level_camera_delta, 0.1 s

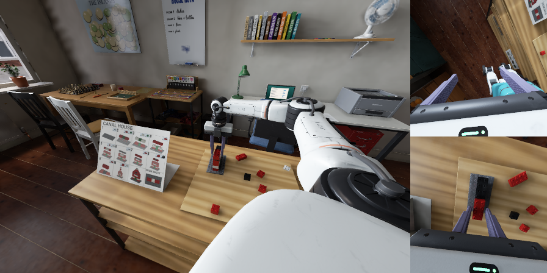R 64 466 566, 0 100 0, 97 0 -23, 41. L -386 103 -96, 0 100 0, 65 0 76, 128. Base. Head -49 33. Camera 597, 0 55 84, 100 0 0

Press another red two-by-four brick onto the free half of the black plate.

R509479505500510500500 L500500500 B500500500 E501500
